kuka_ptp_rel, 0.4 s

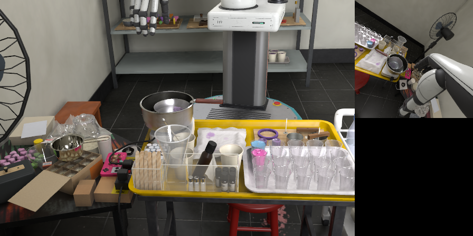R joints 36 3 130 47 30 -89, 504 -201 351, 0 0 -100, 100 0 0, 136, tips 21 -16 175, 30 148 177, 6 149 178, -18 150 173, -40 147 146. Torso joints 418. Base. Camera 1783 314 661, -84 -31 -44, -32 95 -5

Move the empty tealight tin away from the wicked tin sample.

SET_base({forward 3.0, left 41.9, turn_left 0.00})
